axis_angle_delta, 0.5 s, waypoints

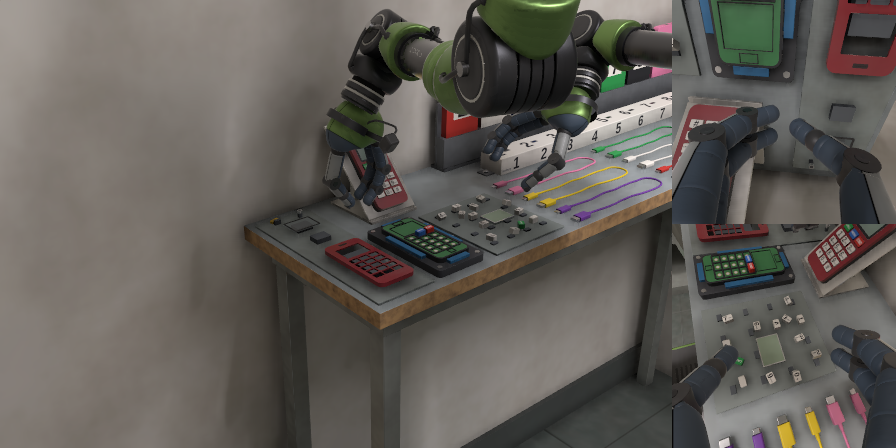R 413 -106 82, 31 65 -69, 95 -27 18, 85, tips 0 -51 146, 12 50 146, -12 50 146. L 525 116 57, 8 -8 -99, 6 100 -7, 9, tips 0 14 145, 12 -13 146, -12 -13 146. Base. Camera -349 811 534, 72 -54 -42, -61 -79 -3

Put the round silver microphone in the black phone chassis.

right position: 0.0 0.0 0.0; gripper: 8.5; thumb: 0.0 0.0 0.0; index: 0.0 0.0 0.1; middle: 0.0 0.0 0.1
left position: 10.1 4.2 -1.8; rotation: -0.62 -0.71 0.34 6.2; gripper: 1.2; thumb: 0.0 0.1 0.1; index: 0.0 -0.1 0.0; middle: 0.0 -0.1 0.0
base: 0.0 0.0 0.0
